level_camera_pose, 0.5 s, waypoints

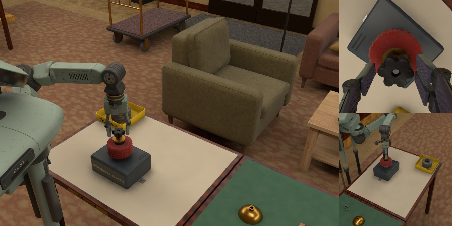R -194 838 1144, 0 100 1, -100 0 -4, 57. Base. Camera 1047, 0 55 83, 100 -1 0
R451710536500600501400500496057 B500500500

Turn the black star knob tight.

R451710536500600500456500410058 B499500500
